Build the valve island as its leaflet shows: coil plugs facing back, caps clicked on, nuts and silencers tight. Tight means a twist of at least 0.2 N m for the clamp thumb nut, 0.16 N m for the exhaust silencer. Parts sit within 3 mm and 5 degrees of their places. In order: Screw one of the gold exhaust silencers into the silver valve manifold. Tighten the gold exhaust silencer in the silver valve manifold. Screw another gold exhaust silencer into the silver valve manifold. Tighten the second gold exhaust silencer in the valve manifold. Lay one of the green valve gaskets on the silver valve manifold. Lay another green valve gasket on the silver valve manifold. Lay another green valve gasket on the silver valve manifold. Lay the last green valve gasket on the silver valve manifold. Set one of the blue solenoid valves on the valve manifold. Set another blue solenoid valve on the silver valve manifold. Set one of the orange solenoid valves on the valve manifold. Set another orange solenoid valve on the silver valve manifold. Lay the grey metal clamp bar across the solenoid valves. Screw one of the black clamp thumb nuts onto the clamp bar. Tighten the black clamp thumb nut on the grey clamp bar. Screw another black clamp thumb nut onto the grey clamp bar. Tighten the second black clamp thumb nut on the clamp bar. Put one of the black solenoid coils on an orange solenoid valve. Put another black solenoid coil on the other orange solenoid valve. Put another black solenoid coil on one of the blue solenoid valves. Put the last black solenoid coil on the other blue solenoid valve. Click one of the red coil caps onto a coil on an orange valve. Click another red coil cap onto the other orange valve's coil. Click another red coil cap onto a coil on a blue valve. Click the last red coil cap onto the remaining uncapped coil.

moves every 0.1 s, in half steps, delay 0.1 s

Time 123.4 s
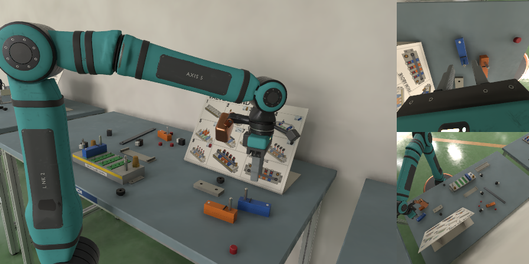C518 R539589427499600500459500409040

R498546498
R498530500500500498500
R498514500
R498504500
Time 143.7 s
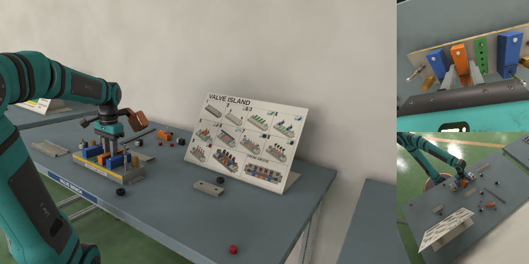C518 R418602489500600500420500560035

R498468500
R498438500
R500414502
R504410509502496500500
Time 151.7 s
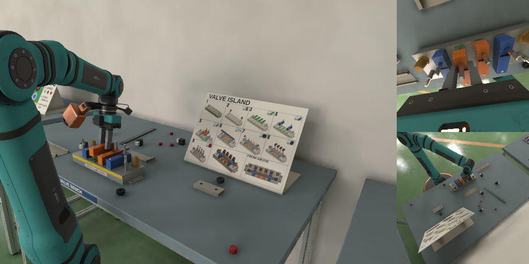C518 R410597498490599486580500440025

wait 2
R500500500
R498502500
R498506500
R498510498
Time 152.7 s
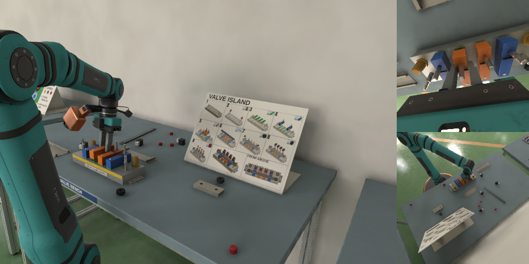C518 R410600498490598486580499440025

R500512498
R500508500
hold
hold
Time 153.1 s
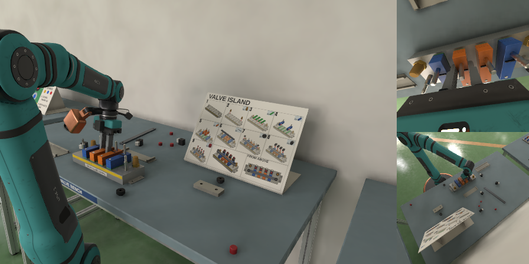C518 R410602498490598486580500440025

R498500498
R498500498500498500510
R498500498500498500508
R498496498
R500484498
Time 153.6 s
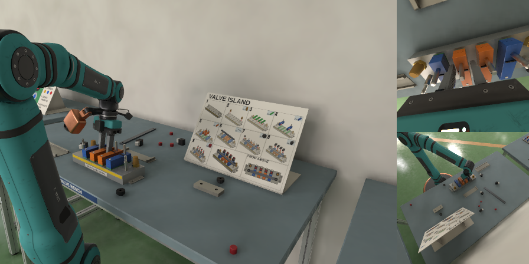C518 R410602498490598486581500441033

R500466498
R502436500
R503412505502502500500
R512410521
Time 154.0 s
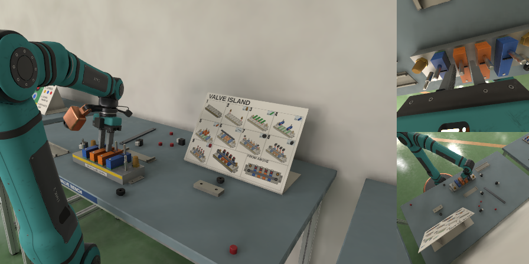C518 R410596498490598486581500441033

R527424542505504497500
R545452577507504493500
R559476610512506492500
R565490636514502490500
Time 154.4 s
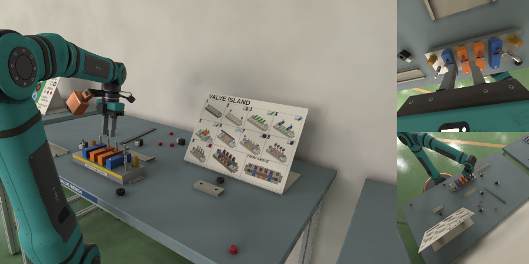C518 R414585506491599489579500439033

R564496650514500488500
R557498657517496487500
R548500661517492487503
R533500663516488489500
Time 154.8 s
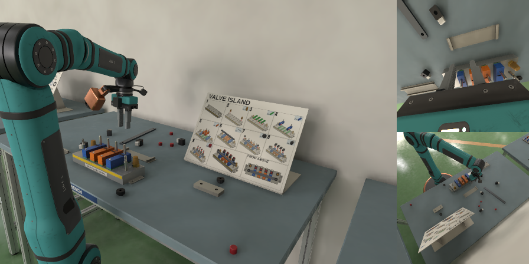C518 R425584530497600496580500439033

R523500665516486489500
R510498669518484489500
R500498669518482489500
R491502663518480489500
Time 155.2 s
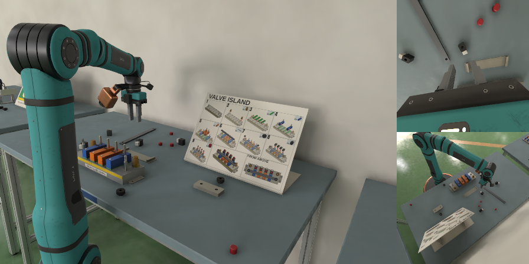C518 R429584556503600504584500446036

R482510651516480491500
R479534624516482493500
R480562596511486496500
R485584558509492498500
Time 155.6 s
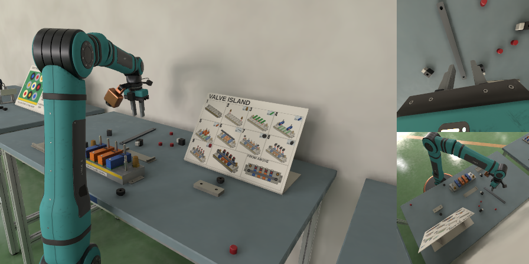C518 R427587580507599513589499454036

R490594531
R496586511
R500570502
R500548498
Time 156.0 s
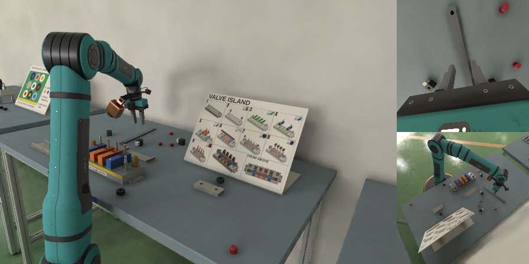C518 R425602586508599515590500457036

R500526498
R500510498
R500502498
hold
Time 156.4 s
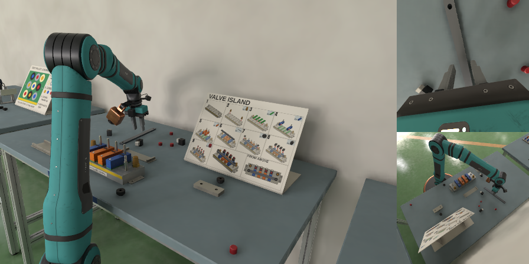C518 R425607586508598516590500457036

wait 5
R503496496
hold
hold
hold
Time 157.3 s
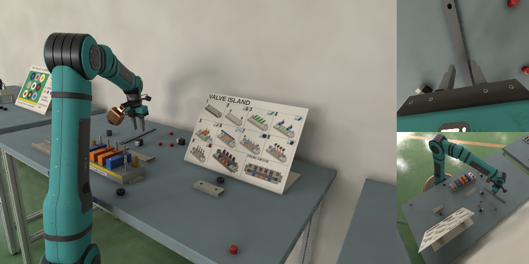C518 R425607586508598516590500457036

hold
R500506498
R500516498500498500500
R500530498
R500536498
